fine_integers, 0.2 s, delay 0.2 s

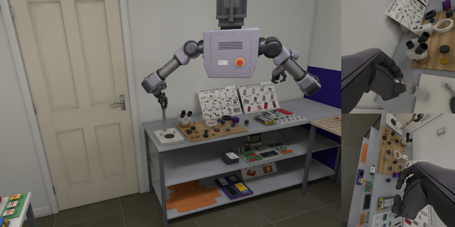R 458 -353 1213, 34 -25 -91, 11 97 -23, 4, tips 15 33 108, 22 60 109, 5 44 74, -11 40 66, -27 38 59. L 419 526 1007, 0 1 -100, -96 27 0, 15, tips 16 -31 124, 22 -59 125, 5 -62 125, -12 -42 56, -28 -39 51. Base. Camera -1480 -14 1639, 92 23 -33, 23 -97 -5
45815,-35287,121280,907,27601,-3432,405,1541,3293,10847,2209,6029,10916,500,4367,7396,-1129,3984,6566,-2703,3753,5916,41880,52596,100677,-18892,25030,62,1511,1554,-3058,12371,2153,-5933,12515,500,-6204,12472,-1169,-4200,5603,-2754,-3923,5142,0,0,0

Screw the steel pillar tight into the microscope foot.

45794,-35284,121249,908,27604,-3430,417,1512,3229,10851,2229,6076,10908,500,4383,7366,-1154,4003,6517,-2700,3769,5852,41664,52731,100671,-14606,27847,56,45,2003,-6828,10563,1960,-3688,11529,500,-4210,11451,-1156,-4204,5594,-2728,-3920,5185,12,7,2
